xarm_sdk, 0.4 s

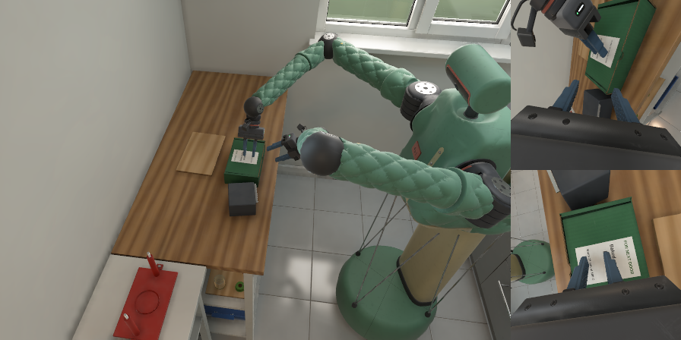R 739 -332 92, 15 48 -86, 97 -24 3, 28. L 641 -251 160, 81 -20 -55, -53 13 -84, 61. Base. Camera 836 855 1274, -7 -67 -73, -99 10 0
right.set_servo_cartesian([739.3, -331.6, 92.1, 177.7, -30.1, 77.3])
right.set_gripper_position(220)
left.set_servo_cartesian([641.3, -251.1, 160.2, -123.1, 0.0, -103.8])
left.set_gripper_position(468)
base.move(0.0, 0.0, 0.0)

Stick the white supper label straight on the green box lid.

right.set_servo_cartesian([737.5, -331.3, 77.8, 178.0, -30.1, 77.2])
left.set_servo_cartesian([632.8, -228.8, 176.5, -123.2, 0.1, -103.7])
left.set_gripper_position(467)
base.move(-0.1, 0.0, 0.0)
